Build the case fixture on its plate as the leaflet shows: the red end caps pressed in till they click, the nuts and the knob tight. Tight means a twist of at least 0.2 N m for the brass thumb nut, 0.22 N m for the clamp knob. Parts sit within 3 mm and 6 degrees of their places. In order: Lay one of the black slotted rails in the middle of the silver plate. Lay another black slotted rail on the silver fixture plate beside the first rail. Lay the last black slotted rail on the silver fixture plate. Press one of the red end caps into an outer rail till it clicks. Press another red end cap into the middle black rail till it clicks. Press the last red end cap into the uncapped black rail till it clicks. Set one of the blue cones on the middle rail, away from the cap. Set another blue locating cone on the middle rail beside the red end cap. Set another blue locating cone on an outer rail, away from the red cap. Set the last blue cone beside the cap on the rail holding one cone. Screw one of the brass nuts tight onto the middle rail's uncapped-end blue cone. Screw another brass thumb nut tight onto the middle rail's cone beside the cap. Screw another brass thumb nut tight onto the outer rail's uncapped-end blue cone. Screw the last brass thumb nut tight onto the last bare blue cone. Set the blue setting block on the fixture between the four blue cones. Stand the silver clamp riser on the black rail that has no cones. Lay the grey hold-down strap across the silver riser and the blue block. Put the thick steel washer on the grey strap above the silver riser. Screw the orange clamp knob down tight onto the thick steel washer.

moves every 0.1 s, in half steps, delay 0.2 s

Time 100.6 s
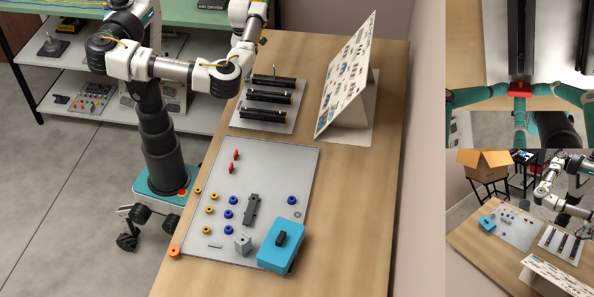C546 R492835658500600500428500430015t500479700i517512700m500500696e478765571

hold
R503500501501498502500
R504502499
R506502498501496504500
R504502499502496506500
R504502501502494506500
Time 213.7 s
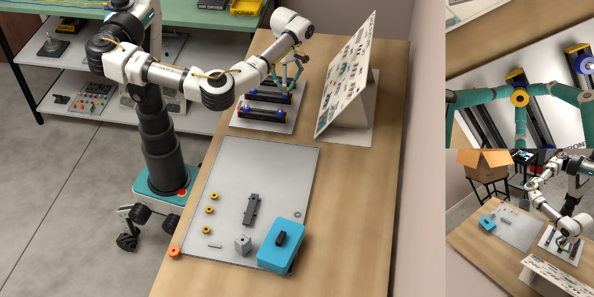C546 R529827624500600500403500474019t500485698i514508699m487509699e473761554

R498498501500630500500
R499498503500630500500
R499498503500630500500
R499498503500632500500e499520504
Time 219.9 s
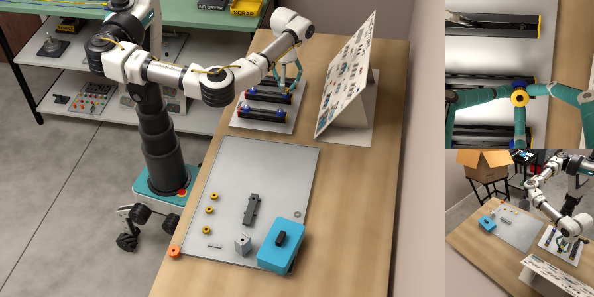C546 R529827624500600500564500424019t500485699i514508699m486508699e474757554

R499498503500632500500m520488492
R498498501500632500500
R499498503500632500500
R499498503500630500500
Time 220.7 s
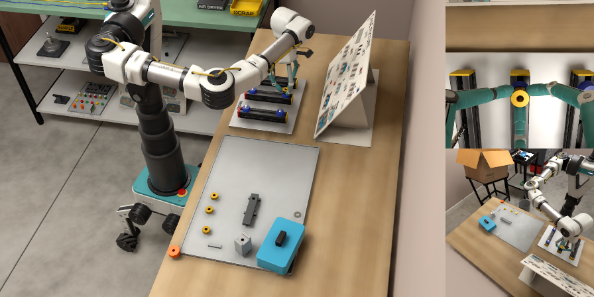C546 R529827624500600501422500438019t500485699i514508699m486509699e474760554

R497498503500632500500
R497498503500632500500
R497498503500630500500
R499498503500630500500
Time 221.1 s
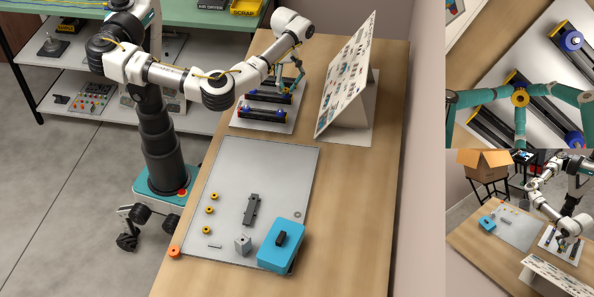C546 R529827624500600500401500514019t500485699i514508699m486509699e473762555

R499498503500630500500
R499498503500632500500
R499498504500632500500
R499498504500632500500i480487491m520486491e501522508
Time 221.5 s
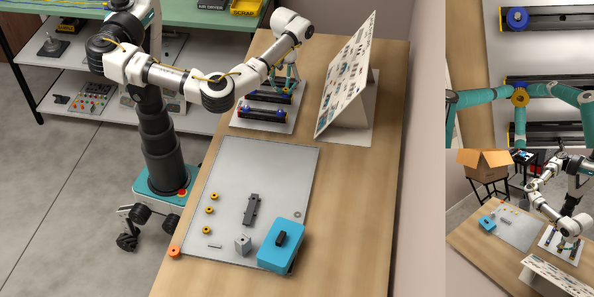C546 R529827624500600500440500580019t500485699i514508699m486509699e473764555

R499498504500632500500
R499498504500624500500
R499498504500586500500
R499498504500544500500i479489491
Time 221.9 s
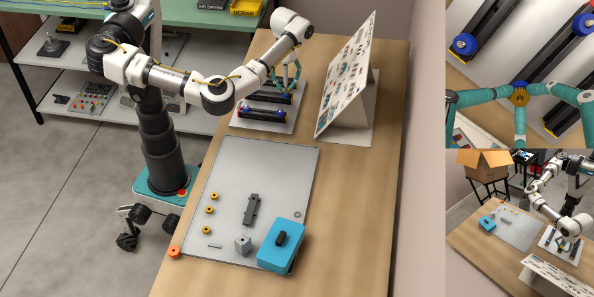C546 R529827624500600500516500599019t500485699i514507699m487508699e473767555

hold
hold
hold
R499498503500496500500t500513496i484491494m515490494
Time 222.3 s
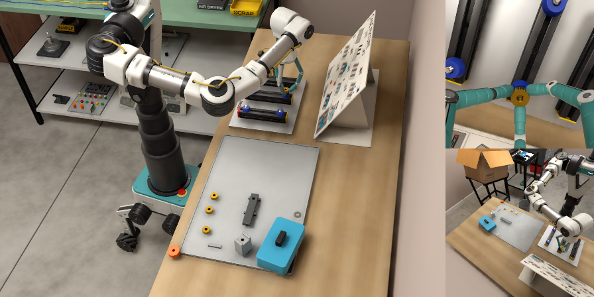C546 R529827624500600500544500590019t500485699i514508699m486508699e473769556

R499498503500486500500t500504499i495497498m505497498
R499498503500446500500t500499500i501500500m499500500
R499498503500402500500t500499500i501500500m499501500
R501498502500372500500t500499500i502500500m499502500
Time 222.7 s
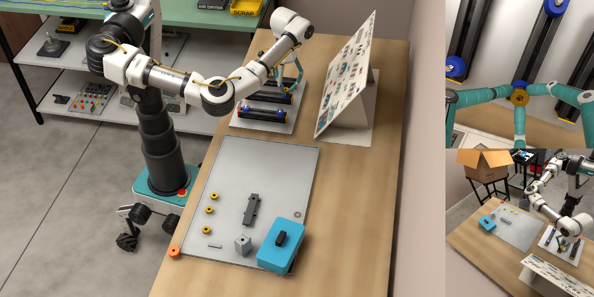C546 R529827624500600500539500592020t500484700i514508699m485508699e473769556

R501498502500362500500t500498500i502501500m499502500
R499498504500358500500t500496500i504502500m497502500
R499498503499358498500m498501500
R499498503499358498500i502501500
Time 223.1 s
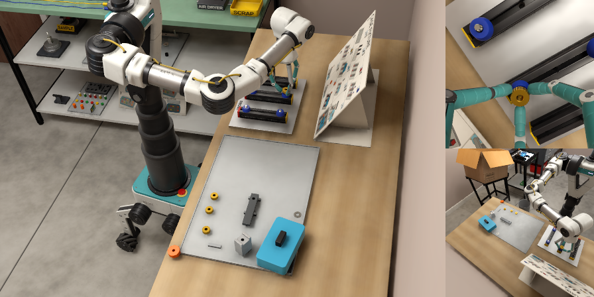C546 R529827624500600500466500594025t500481700i517509699m484510699e473766555

R499498503499358498500m499500500
R499498503500358500500
R499498503498358501500
R499498503500358500500
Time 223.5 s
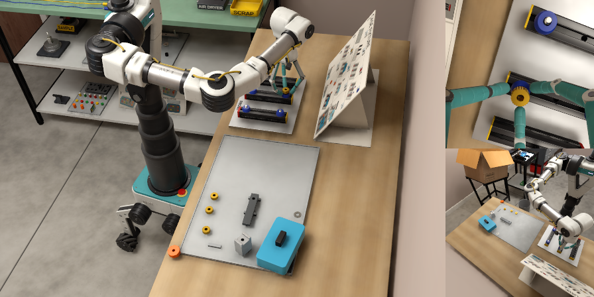C546 R529827624500600500406500535031t500478700i519511699m481511699e473763555

R499498503500358500500
R499500503500358500500
R499498503500358500500
R499498503500358500500
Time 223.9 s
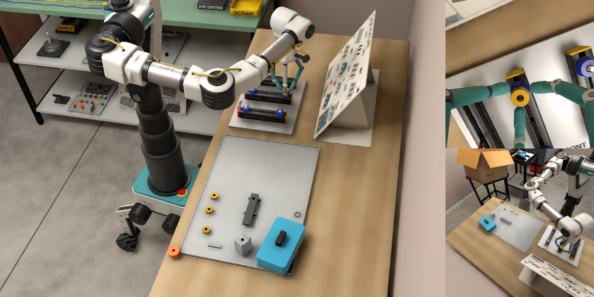C546 R529827624500600500413500451031t500478700i519511699m481511699e474760555

R499498503500358500500
R499498503500358500500
R499498503500358500500
R498498501500358500500
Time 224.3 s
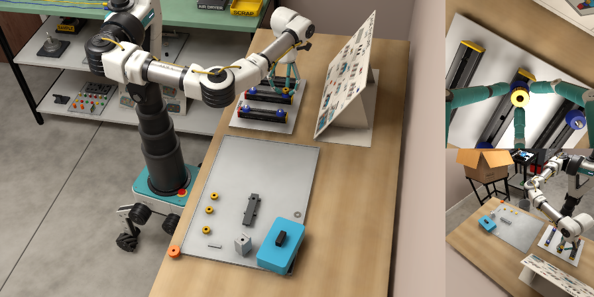C546 R529827624500600500481500402031t500478700i519511699m481511699e474758554

R498498501500358500500
R499498503500358500500
R499498503500358500500
R499498503500358500500
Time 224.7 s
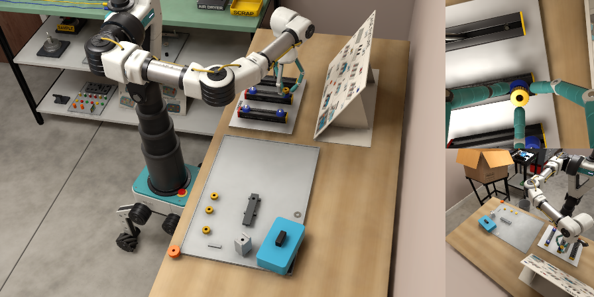C546 R529827624500600500562500422031t500478700i519511699m481511699e474757554

R499498503500358500500
R499498503500358500500
R499498503500364500500
R499498503500404500500
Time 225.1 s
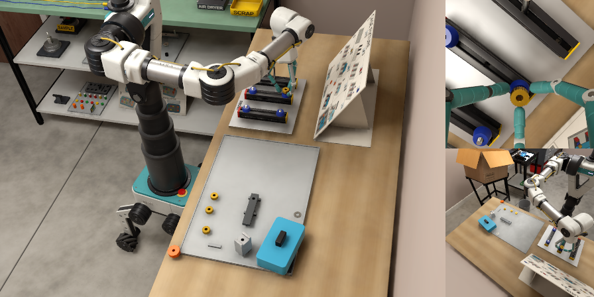C546 R529827624500600500600500497031t500478700i519511699m481511699e474755554

hold
hold
hold
hold
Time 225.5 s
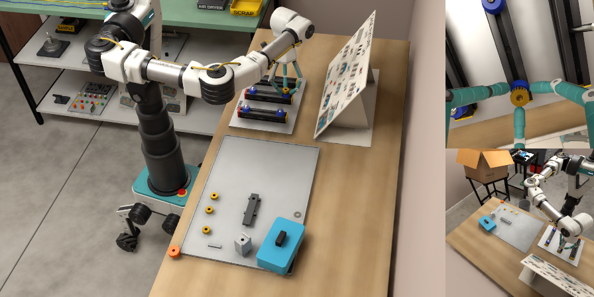C546 R529827624500600500588500548031t500478700i519511699m481511699e474755554

R499498503500502500500t500503500i497499500m502499500
R499498503500506500500t500506500i496498500m504498500
R499498503500508500500i496498500
R499498503500516500500t500506500i496497500m504498500
R499498503500550500500t500500499i496497500m504498500e501510502
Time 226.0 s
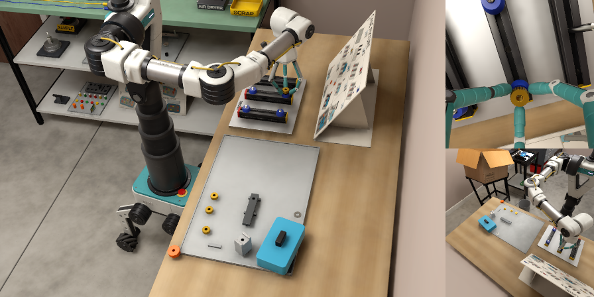C546 R529827624500600500589500546024t500482700i516510699m483509699e474755554

R499500503500590500500t500503499i499499500m501499500
R499500503500618500500t500509497i491496497m508495497
R499500503498628501500t500515495i483493493m515490493
R501498502498630501500t500513496i484493494m514490494
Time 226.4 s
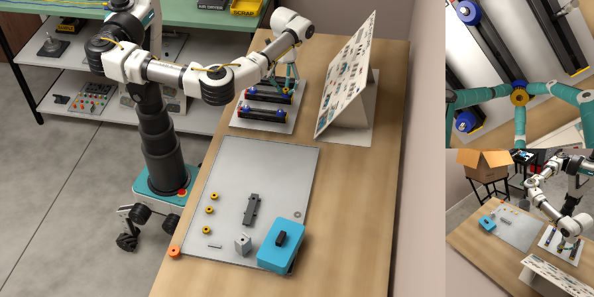C546 R529827624500600501599500512022t500483700i515508700m485510700e474756554

R501498502500632500500m512490495
R501498502500632500500
R501498502499632498500t500513496i484493494m513489494
R501498502500632500500t500515495i482492493m516488493
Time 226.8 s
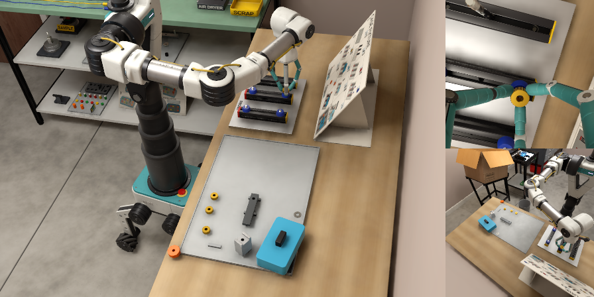C546 R529827624500600500578500438019t500485699i514508699m486509699e474757554

R499498503500632500500t500516494i480491492m518487492
R498498501500632500500t500517494i480489491m520487491e498516501
R499498503500630500500i480489492
R499498503498630501500
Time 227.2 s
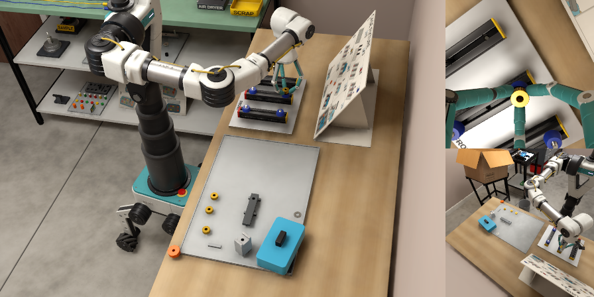C546 R529827624500600501510501400019t500485699i513508699m486508699e474758554

R499498503498632501500
R499498503498632501500t500515496i482491493m517488493
R497498503499632498500t500513496i484492494m515489494
R497498503500632500500t500514496i482491493m517487493
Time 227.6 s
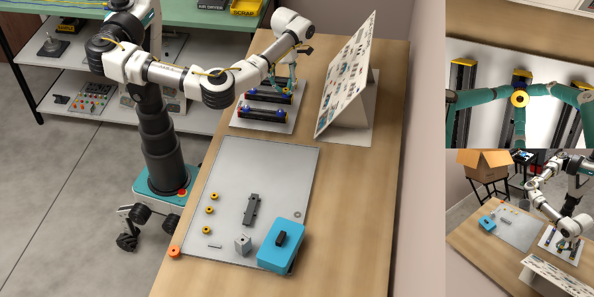C546 R529827624500600500435500424019t500485699i513508699m486509699e474760554

R497498503500632500500t500516494i480489491m519486491
R499498503500632500500
R499498503500630500500i480489492
R499498503500630500500t500514496i482491493m517488493
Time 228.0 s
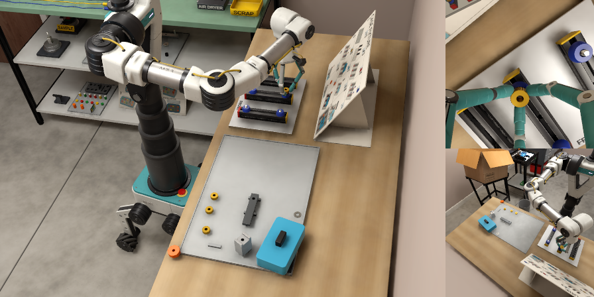C546 R529827624500600500400500494019t500485699i513508699m486508699e473761554

R499498504500632500500t500516495i480489492m519487492
R499498504500632500500e500520506
R499498504500632500500t500511497i486493495m513490495
R499498504500630500500t500513496i483492494m515489494
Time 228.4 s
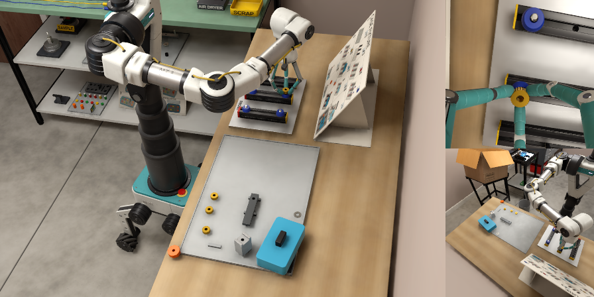C546 R529827624500600500426500567019t500485699i514508699m486508699e473763555

R499498504500630500500t500515495i481491492m517487492
R499498504500632500500t500517494i479490491m519486491
R499498504500624500500
R499498503500588500500m519487492
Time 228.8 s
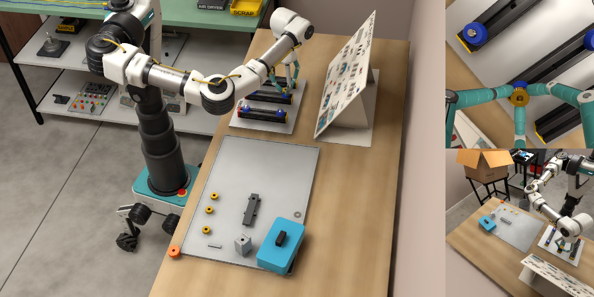C546 R529827624500600500496500600019t500485699i514508699m486508699e473766555

hold
R501498502500514500500
Rt500514496i483491493m516489493
Rt500511497i486493495m513490495
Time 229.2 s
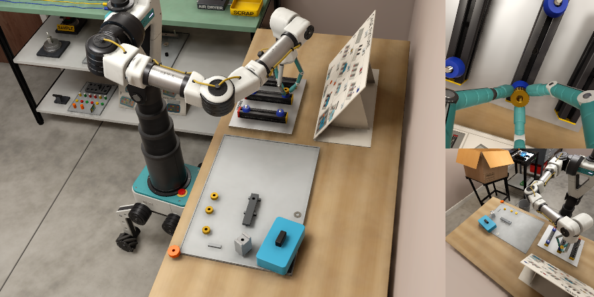C546 R529827624500600500543500590019t500485699i513508699m486508699e473768556

Rt500509497i489494496m511492496
R501498504500498500500t500503499i496498499m504497499
R499498503500486500500t500500499i500501500m500501500
R499498503500446500500t500499500i501501500m499501500
R499498503500402500500t500499500i501501500m498501500
R501498502500372500500t500498500i502501500m498501500
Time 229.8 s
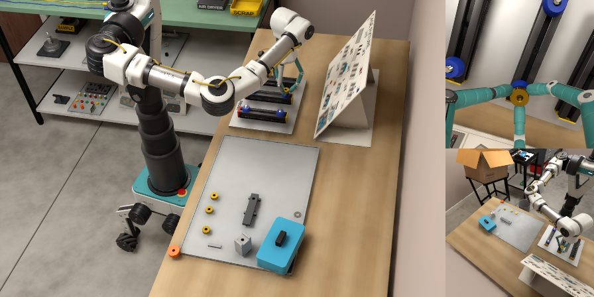C546 R529827624500600500542500591021t500483699i515508699m485508699e473768556

R501498502499362498500t500497500i503501500m497502500
R499500503499360498500m499501500
R499500503499358498500t500498500m499501500
R499498504500358500500
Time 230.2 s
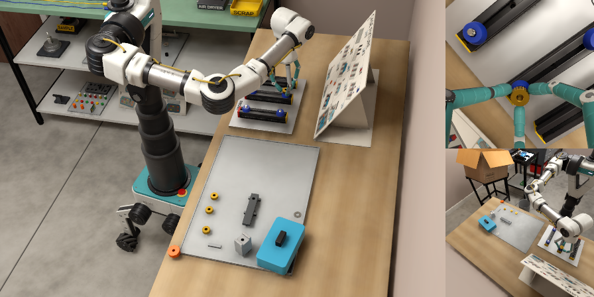C546 R529827624500600500476500597026t500481699i517510700m483510699e473766555

R499496503498358501500t500499500i501500500
R499498503498358501500
R499498503500358500500m499500500
R499498503500358500500
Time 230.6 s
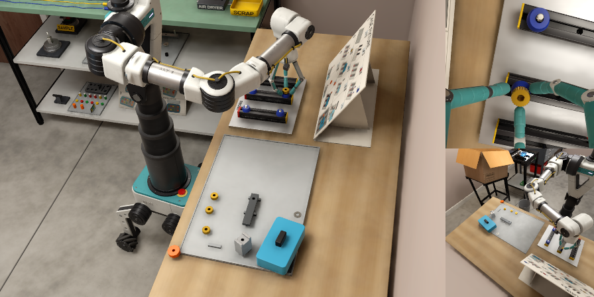C546 R529827624500600500411500545030t500479699i518511700m482511699e473763555

R499498503500358500500
R499498503500358500500
R499498503500358500500
R499498503500358500500
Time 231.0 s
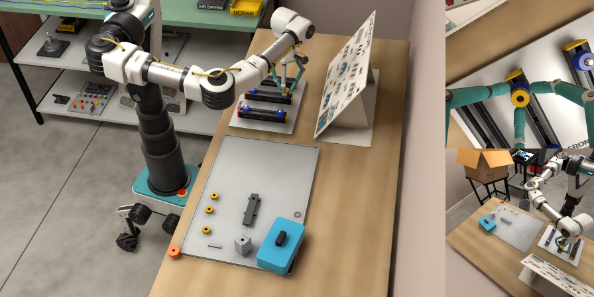C546 R529827624500600500408500461031t500478699i519511700m481511699e474760555

R499498503500358500500
R499498503500358500500e499500498
R499500503500358500500
R498500501500358500500
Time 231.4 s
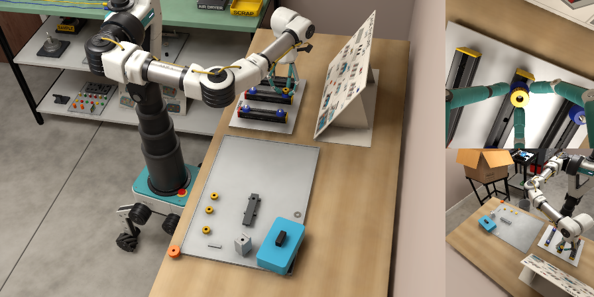C546 R529827624500600500470500404031t500478699i519511700m481511699e474758554

R499498503500358500500
R499498503500358500500
R499498503500358500500
R499498503500358500500
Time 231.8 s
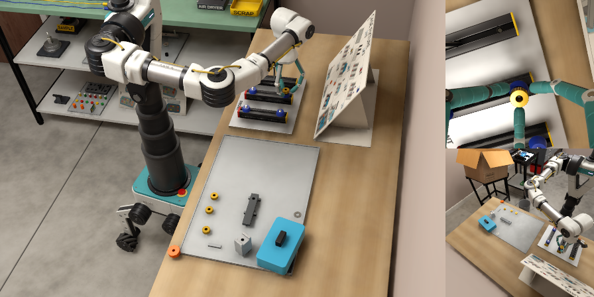C546 R529827624500600500554500416031t500478699i519511700m481511699e474758554

R499498503500358500500
R499498503500358500500
R499498503500366500500
R499498503500406500500
